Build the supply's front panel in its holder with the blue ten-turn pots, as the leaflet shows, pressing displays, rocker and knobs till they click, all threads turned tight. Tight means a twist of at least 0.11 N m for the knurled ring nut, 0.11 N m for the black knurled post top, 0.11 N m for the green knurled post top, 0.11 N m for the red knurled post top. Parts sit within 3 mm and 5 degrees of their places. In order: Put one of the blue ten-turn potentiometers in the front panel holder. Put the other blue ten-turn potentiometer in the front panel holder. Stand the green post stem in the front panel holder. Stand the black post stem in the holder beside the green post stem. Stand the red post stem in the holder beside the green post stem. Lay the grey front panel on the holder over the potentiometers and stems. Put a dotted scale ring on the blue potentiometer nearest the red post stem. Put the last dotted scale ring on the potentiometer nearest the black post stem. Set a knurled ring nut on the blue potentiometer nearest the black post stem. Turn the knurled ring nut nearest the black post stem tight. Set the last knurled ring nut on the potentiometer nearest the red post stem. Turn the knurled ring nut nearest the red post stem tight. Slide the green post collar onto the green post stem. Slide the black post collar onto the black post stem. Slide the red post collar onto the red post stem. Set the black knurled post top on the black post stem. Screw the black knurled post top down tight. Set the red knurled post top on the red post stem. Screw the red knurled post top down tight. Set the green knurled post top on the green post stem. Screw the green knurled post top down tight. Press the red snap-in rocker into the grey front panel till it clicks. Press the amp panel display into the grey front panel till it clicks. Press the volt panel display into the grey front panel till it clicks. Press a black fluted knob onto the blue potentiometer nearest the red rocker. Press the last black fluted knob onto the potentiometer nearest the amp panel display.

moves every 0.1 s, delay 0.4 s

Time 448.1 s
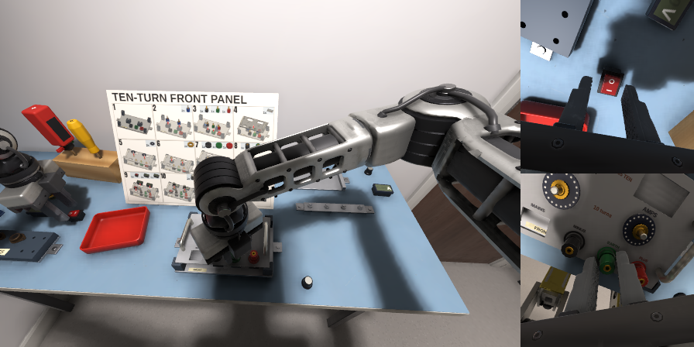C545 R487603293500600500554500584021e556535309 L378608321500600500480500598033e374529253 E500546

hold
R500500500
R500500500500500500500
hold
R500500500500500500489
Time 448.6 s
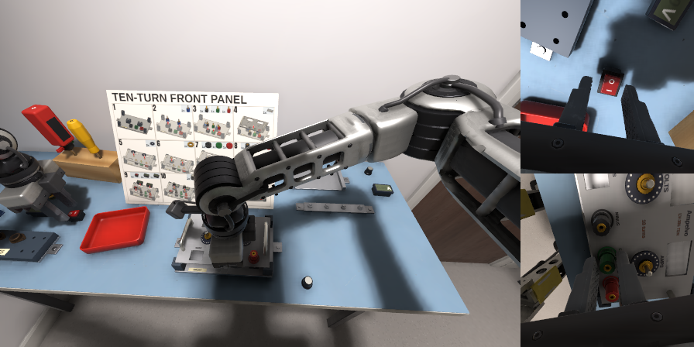C545 R487603293500600500492500600021e556533309 L378608321500600500480500598033e374529253 E500546

hold
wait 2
R500500500500504500500
R500500500500523500494
R500500500500544500500
R500500500500554500500
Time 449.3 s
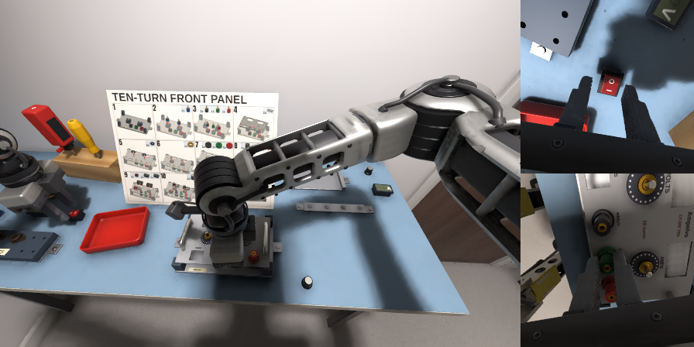C545 R487603293500600500492500600015e556533309 L378608321500600500480500598033e374529253 E500546

R500500500500556500500
R500500500500556500500
R500500500500555500500
R500500500500555500500
R500500500500556500500
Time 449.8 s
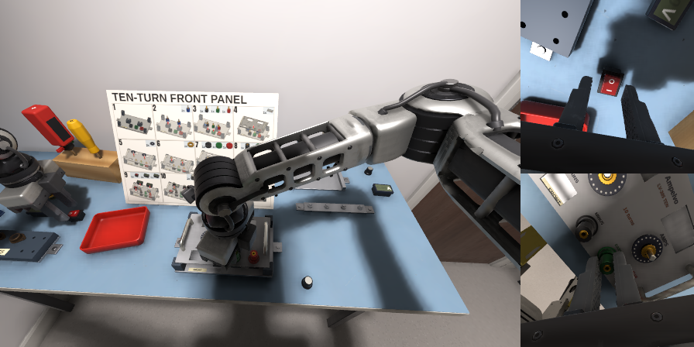C545 R487603293500600500554500584015e556535309 L378608321500600500480500598033e374529253 E500546

R500500500499556500500
R500500500499556500500
R500499500500556500500
R500499500500556500500
R500499500500555500500
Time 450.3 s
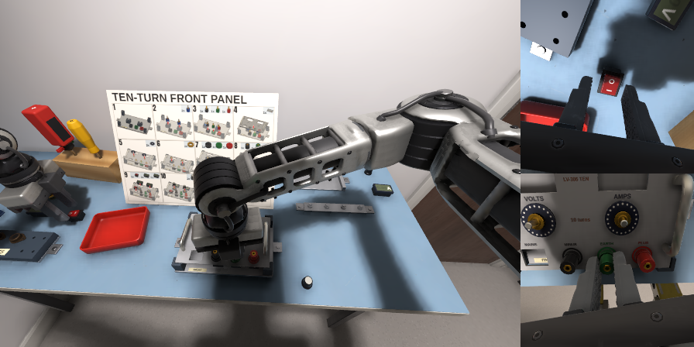C545 R487603293500600500599500485015e557538308 L378608321500600500480500598033e374529253 E500546

R500499500500555500500
R500499500500556500500
R500499500500556500500
R500499500500556500500
R500499500500556500500
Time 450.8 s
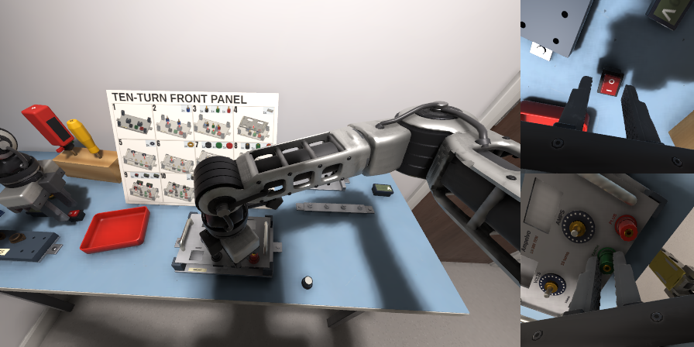C545 R487603293500600500547500412015e557542308 L378608321500600500480500598033e374529253 E500546

R500499500500556500500
R500499500500555500500
R500499500500555500500
R500499500500556500500
R500499500500556500500
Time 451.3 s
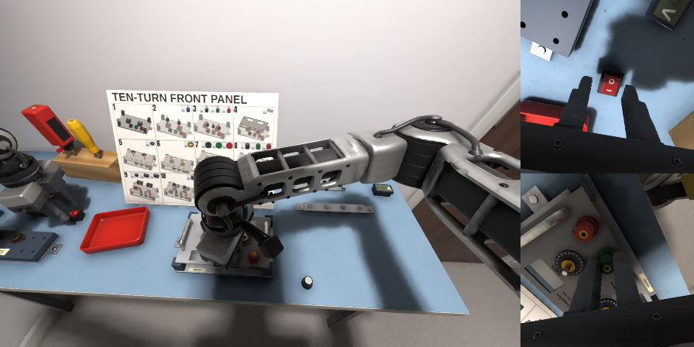C545 R487603293500600500438500422015e558547307 L378608321500600500480500598033e374529253 E500546

R500499500500556500500
R500499500500556500500
R500499500500555500500
R500499500500555500500
R500499500501552500510
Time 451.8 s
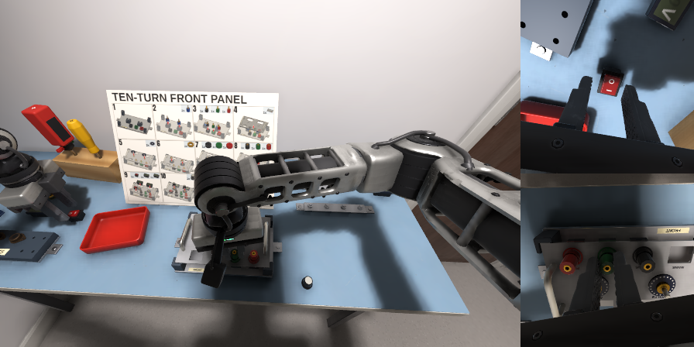C545 R487603293500600499400500503015e558553305 L378608321500600500480500598033e374529253 E500546

R500499500501533500505
R500499500500508500500
R500501499500477499500
R500501500500452499500
R500500500500442500500
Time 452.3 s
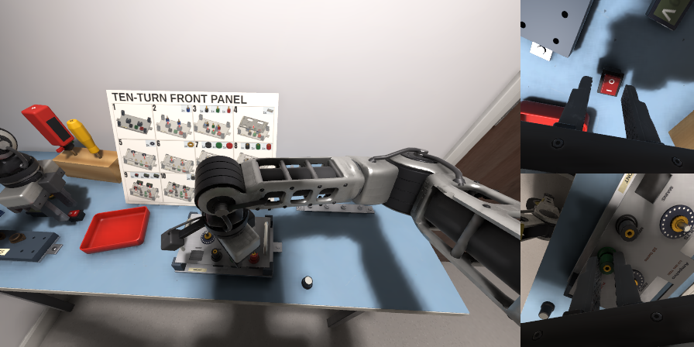C545 R487603293500600500447500585025e558558303 L378608321500600500480500598033e374529253 E500546

R500500500500440500500
R500500500500440500500
R500500500500440500500
R500500500500440500500
R500500499500440500500
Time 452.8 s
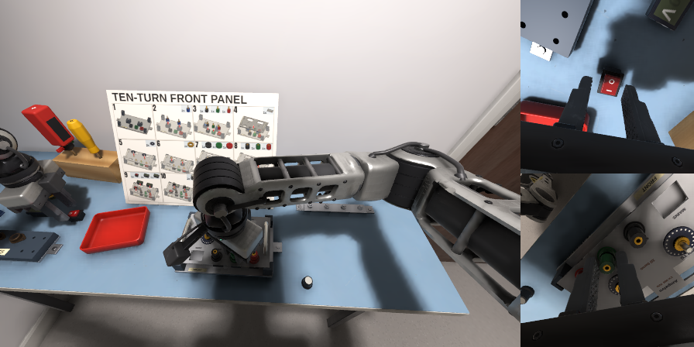C545 R487603293500600500406500535020e558553305 L378608321500600500480500598033e374529253 E500546

R500500500500440499500
R500500500500440499500
R500500500500440500500
R500499500499440500500
R501500500499440500500
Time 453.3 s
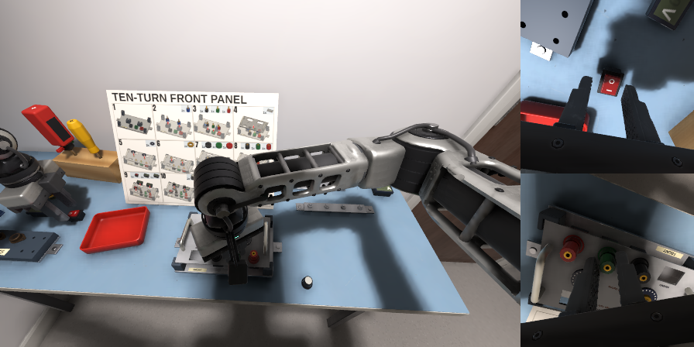C545 R487603293500600500436501423020e558546307 L378608321500600500480500598033e374529253 E500546

R500500500500440500500
R500500500500440500500
R500500500500440500500
R500500500500440500500
R500500500500440500500
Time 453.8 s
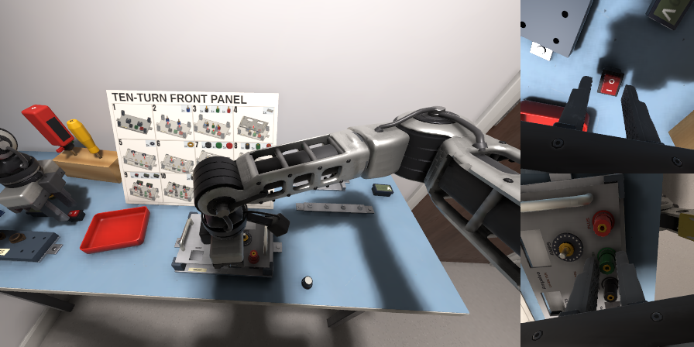C545 R487603293500600500542500409020e557541308 L378608321500600500480500598033e374529253 E500546

R500500500500440499500
R500499500500440499500
R500499500500440500500
R500500500500440500500
R500501500500441500500
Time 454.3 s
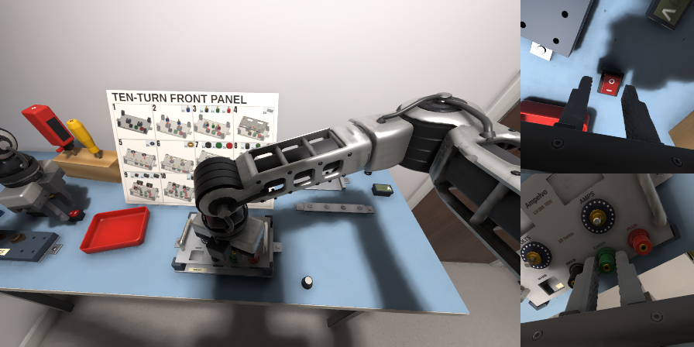C545 R487603293500600500600500499020e556537309 L378608321500600500480500598033e374529253 E500546

R500500500500441500500
R500499500500440499500
R500500500500444499500
R500500500500465500500
R500500500500487500500
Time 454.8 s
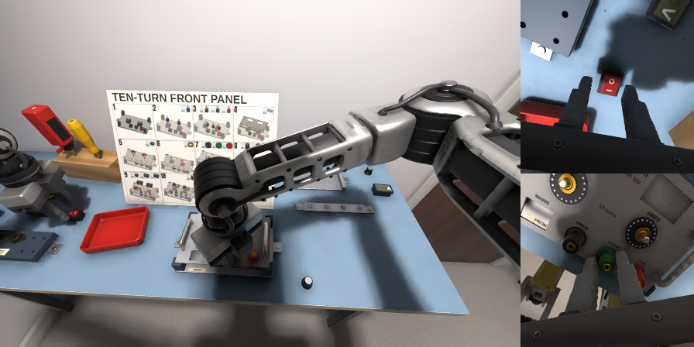C545 R487603293500600500545500589020e556534309 L378608321500600500480500598033e374529253 E500546

hold
hold
R500500500500500500489
hold
hold
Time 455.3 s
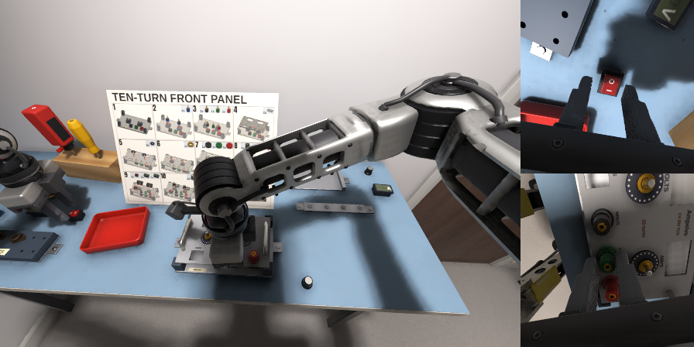C545 R487603293500600500492500600020e556532309 L378608321500600500480500598033e374529253 E500546

hold
R500500500500505500500
R500500500500525500500
R500500500500547500500
R500500500500558500500
R500500500500560501500
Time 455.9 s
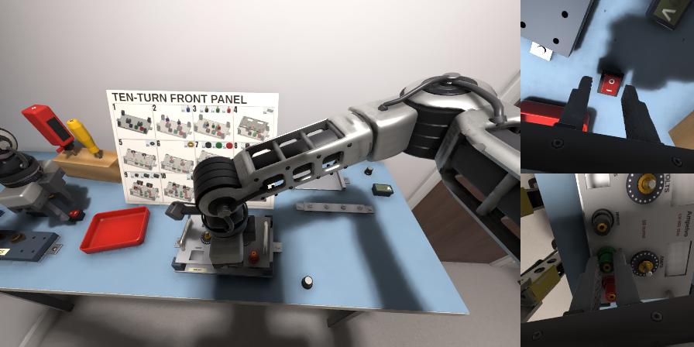C545 R487603293500600500493500600015e556532309 L378608321500600500480500598033e374529253 E500546

R500500500500560501500
R500500500500560500500
R500500500500560500500
R500500500500560500500
R500500500500560500500
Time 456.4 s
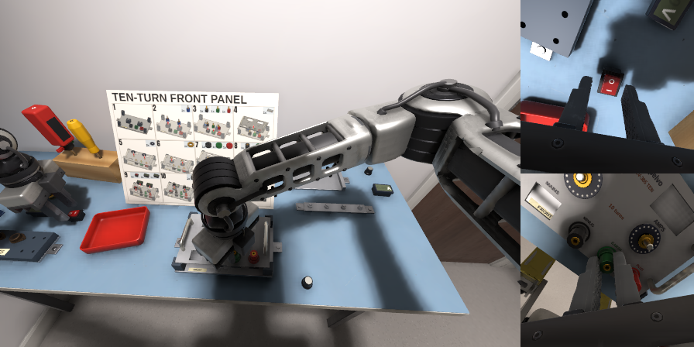C545 R487603293500600500582500557015e556535309 L378608321500600500480500598033e374529253 E500546

R500500500500560500500
R501500500500560500500
R501500500500560500500
R501500500500560500500
R500500500500560500500
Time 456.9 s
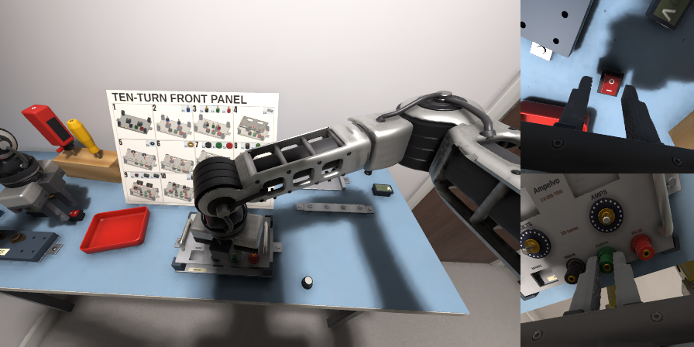C545 R487603293500600500592500461015e557539308 L378608321500600500480500598033e374529253 E500546

R500500500500560500500
R500500500500560500500
R501500500500560500500
R501500500500560500500
R500500500500560500500
